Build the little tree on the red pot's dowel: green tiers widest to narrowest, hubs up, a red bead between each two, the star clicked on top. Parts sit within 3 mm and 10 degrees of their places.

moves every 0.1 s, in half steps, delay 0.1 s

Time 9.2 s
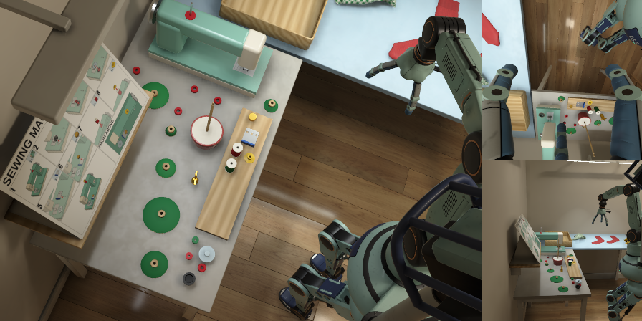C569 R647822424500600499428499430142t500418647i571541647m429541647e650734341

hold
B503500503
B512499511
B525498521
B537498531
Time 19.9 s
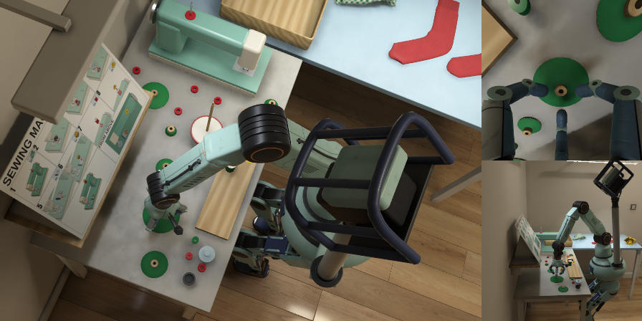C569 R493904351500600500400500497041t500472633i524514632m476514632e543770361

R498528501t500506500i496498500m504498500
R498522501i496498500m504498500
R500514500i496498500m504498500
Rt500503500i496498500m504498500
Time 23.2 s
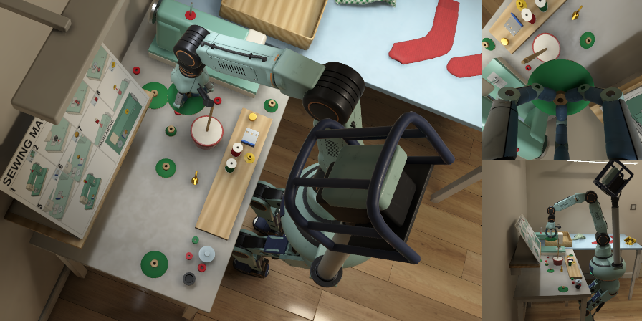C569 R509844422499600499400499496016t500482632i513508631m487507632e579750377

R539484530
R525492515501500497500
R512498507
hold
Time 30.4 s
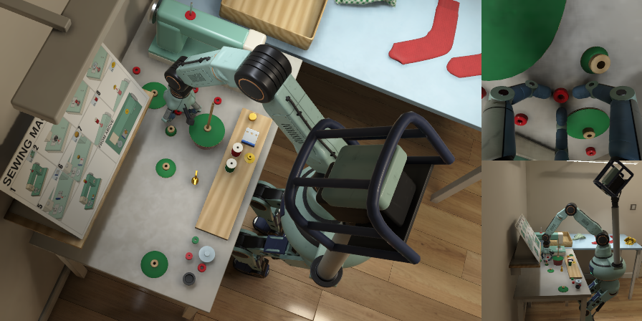C569 R503911435500600500401500514037t500474632i523513632m477513633e546779402

hold
hold
R500504500t500506500i496498500m504498500
R500508500
R500506500i496498500m504498500
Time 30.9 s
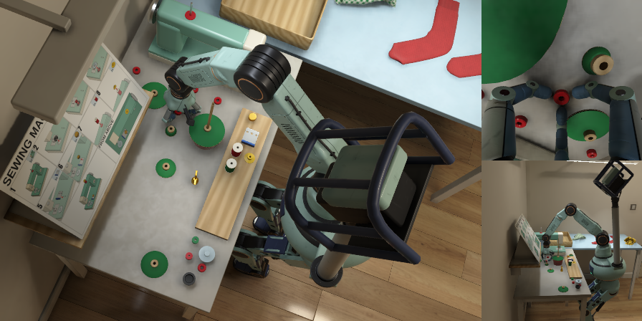C569 R503912435500600500401500514033t500477632i521512632m479512633e546780402

R500502500t500503500i496497500m504497500
Rt500502500i496497500m504497500
Rt500503500i496497500m504497500
Rt500503500i496498500m505498500
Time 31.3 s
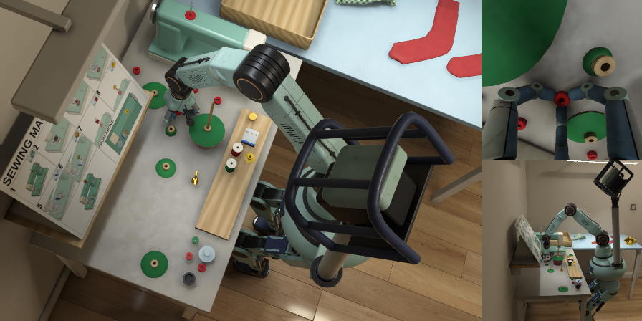C569 R503912435500600500401500514022t500481633i516509633m483509633e545780402

Rt500500499i497499498m503499498
Rt500503497i493496495m507496495
Rt500507495i489494492m511494491
R500492500i489494492m511494492
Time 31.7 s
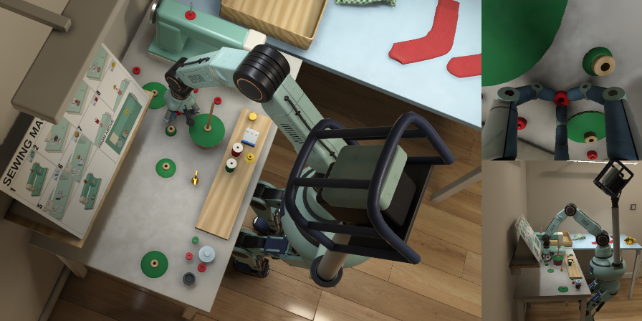C569 R503912435500600500401500514020t500481632i515508632m485508632e545780402

R500476500i490495493
R498454501
R498436501
R498416501
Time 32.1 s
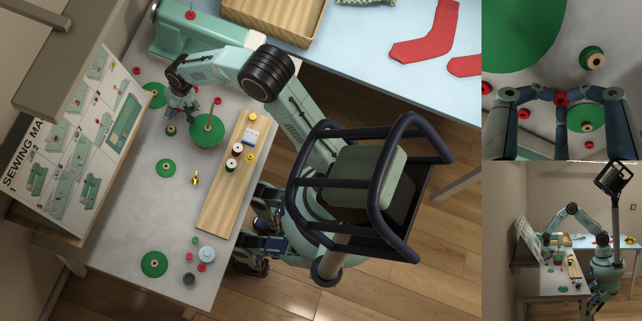C569 R503905435500600500401500514019t500482631i515508631m485508632e547777401

R502400499
R507396496500502500500
R513396494
R520400490499502498500
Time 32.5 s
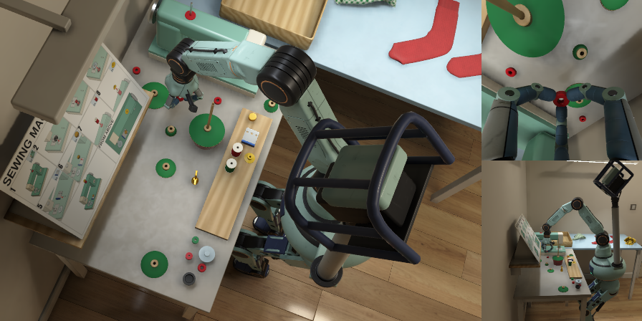C569 R503884434499600500401499514019t500482631i515508631m485508632e556766395

R526402485
R532408480
R539408474
R544414467499502498500
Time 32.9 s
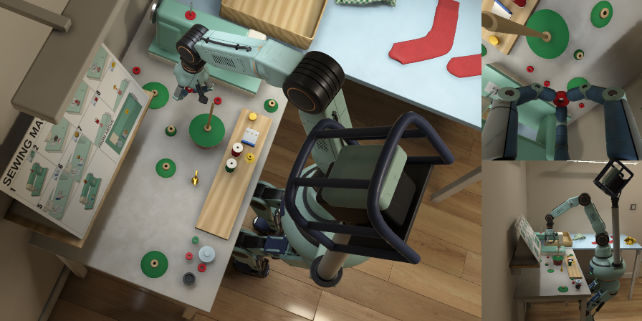C569 R511860430499600500401499515019t500482631i515508631m485508632e572754384

R547420459
R547436455
R544452454
R532474465
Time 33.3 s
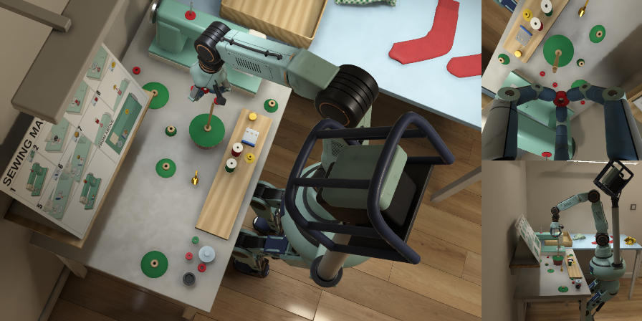C569 R521845421499600500401499516019t500482631i515508631m485508632e586748373

R516490479
R506496490m509494494
R502498495
hold
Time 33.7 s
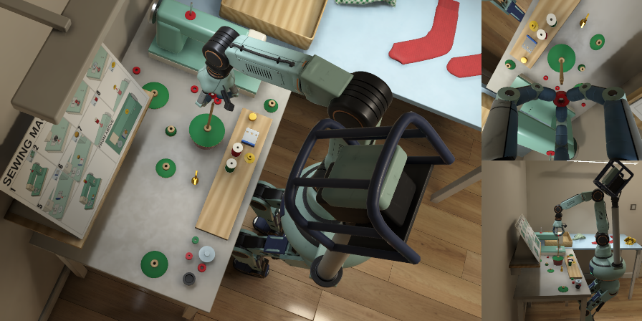C569 R523844418500600500401500516019t500482631i515508631m485508632e589747371

hold
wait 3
R503502492
R506506484
R506512486
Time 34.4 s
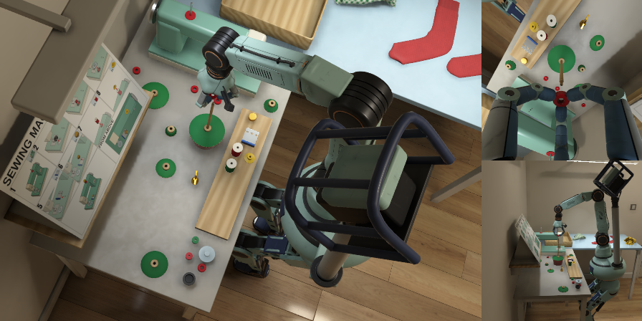C569 R524844416500600500401500516019t500482632i515508631m485508632e590747370

R502518490
R500520496
R500520500
R500518500
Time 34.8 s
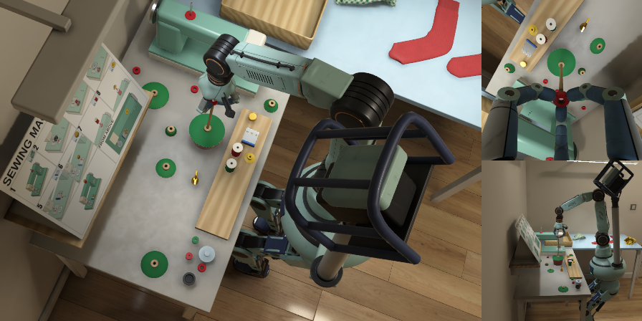C569 R524848414500600500401500516019t500482632i515508631m485508632e589747371

R500520500
R500524500
R500530500
R500546500
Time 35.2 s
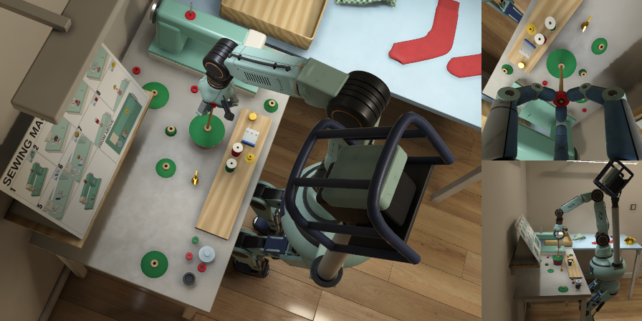C569 R524852414500600500401500516019t500482632i515508631m485508632e588747371

R498558501
R500558500
R500546500
R500532500
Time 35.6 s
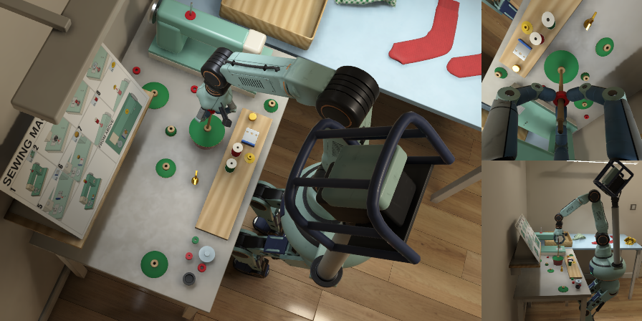C569 R524863414500600500401500516019t500482632i515508631m485508632e583749375

R500518500
R500508500
R500502500
hold
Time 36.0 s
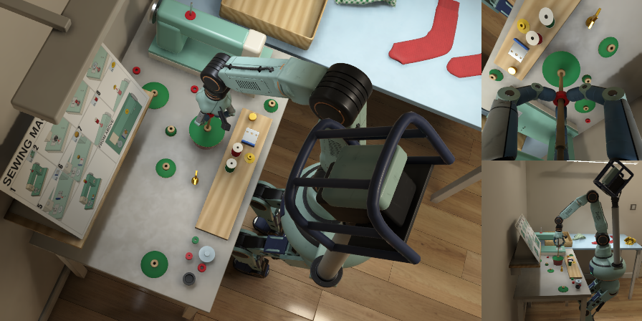C569 R524868414500600500401500516019t500482632i515508631m485508632e580750376

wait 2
Rt500504498i495497497m505497497
R500498500t500499500i499500500m501500500
Rt500498500i502501500m498501500
R500498500t500496500i503502500m497502500
R500490500t500490500i510506500m490506500
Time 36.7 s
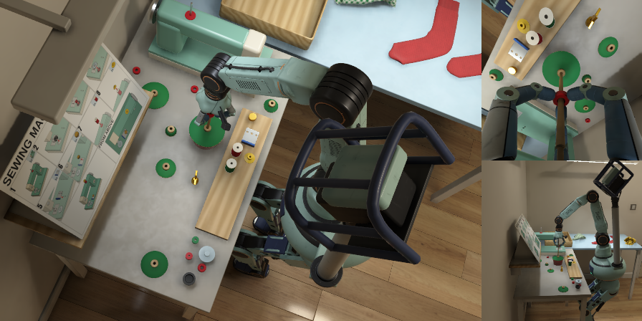C569 R524868414500600500401500516023t500480632i517509632m483509632e580750376

R500478500t500488500i511507500m489507500
R500458500t500492501i508505500m492505500
R500438500
R501424502i501501501
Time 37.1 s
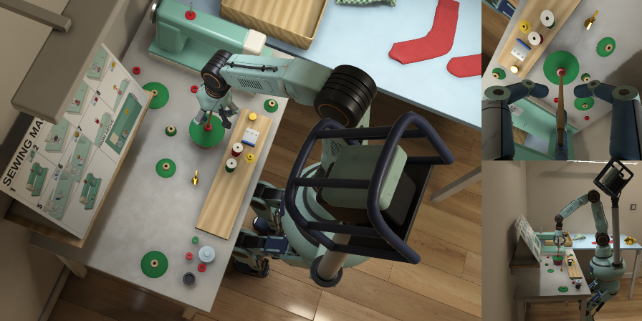C569 R524861414500600500401500516046t500469632i526515632m473515632e585748373

R498422505
R487440524
R473464544
R458496565
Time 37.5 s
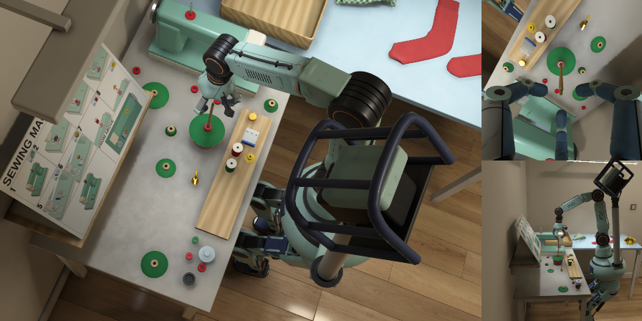C569 R523847417500600500401500516047t500468633i527516633m473515632e588747371

R450524576500498500500
R450550571
R453568563503498501500
R453578550503498501500
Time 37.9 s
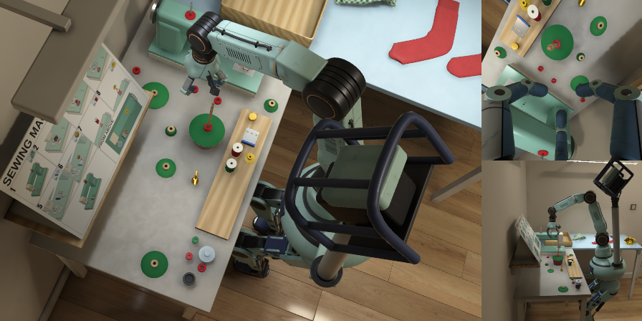C569 R513851431500600499401501515047t500468633i527516633m473515632e575752382

R453584541
R451588533501498502500
R449590527
R444588523
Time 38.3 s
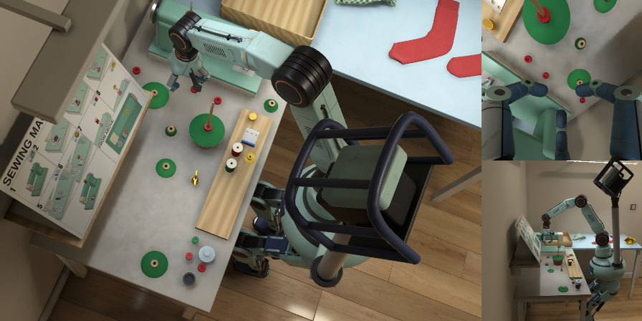C569 R503868441501600499401501514047t500468633i527516633m473515632e562762393

R441586520
R439584516
R442580513
R453568509
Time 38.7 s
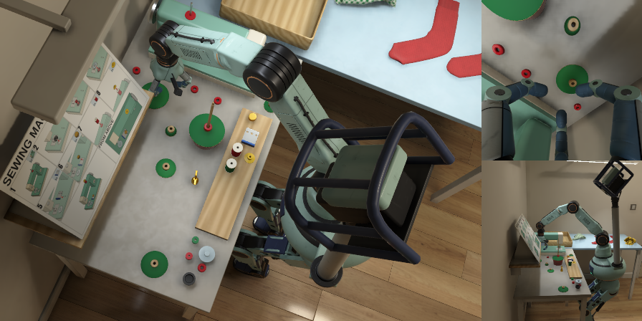C569 R491887445501600499401501513047t500468633i527516633m473515632e549776401

R467556505
R481540503
R491528500
hold
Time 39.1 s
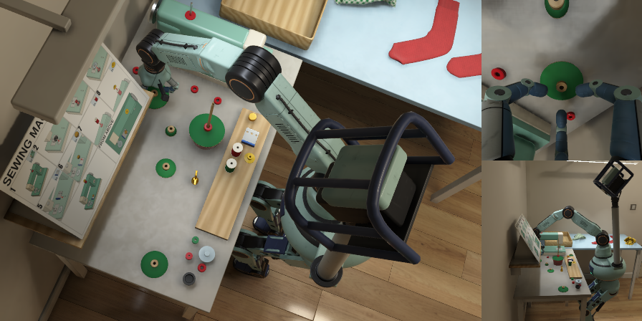C569 R484899447501600500401501513047t500468633i527516633m473515632e541787405

R500502500
hold
R500500500
hold
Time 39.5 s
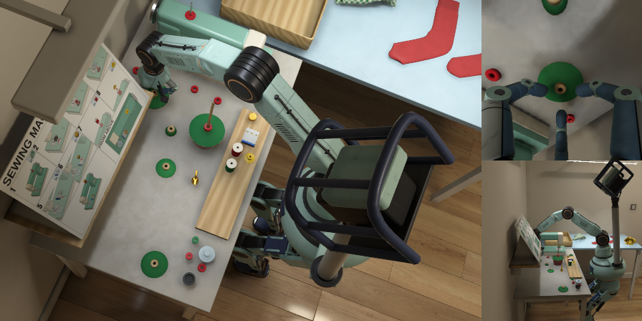C569 R483901447500600500401500513047t500468633i527516633m473515632e541787405

hold
R501512502t500504500i495497500m504498501
R500524504
R500532504
R499532503t500506500i495497500m505498500
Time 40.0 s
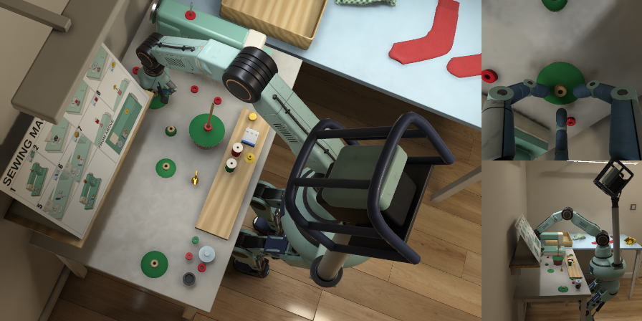C569 R483904448500600500401500513040t500472633i523513633m476514633e540789406

R500524500i495497500m505497500
R500516500t500505500m505497500
R500508500t500503500i495497500m505497500
Rt500503500i495497500m505497500
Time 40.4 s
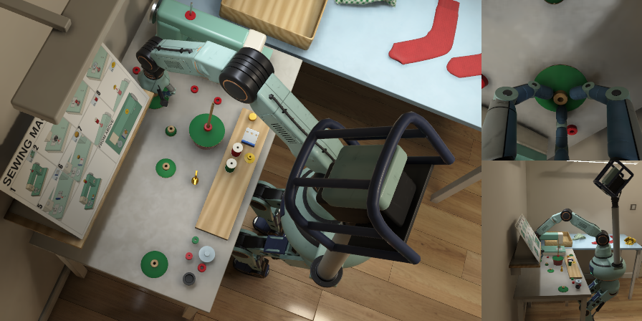C569 R483909448500600500401500513028t500477633i518511633m481511633e539792407

Rt500503500i495497500m505497500
Rt500504500i495497500m505497500
Rt500504500i495497500m505497500
Rt500500499i499499499m502499499
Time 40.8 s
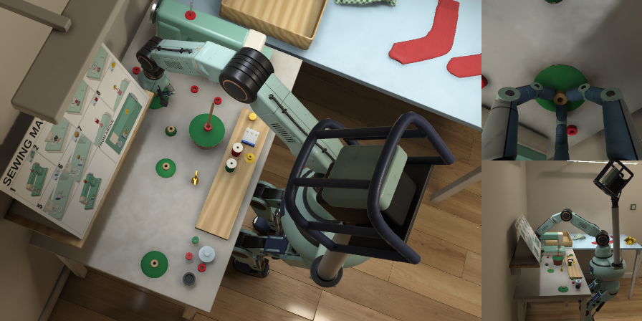C569 R483909448500600500401500513018t500481634i513507634m486508634e539792407

Rt500503497i495497496m505497496
R500500500t500506495i491495492m509495492
R502490499t500508495i489494492m511494492
R504476500
R513454498
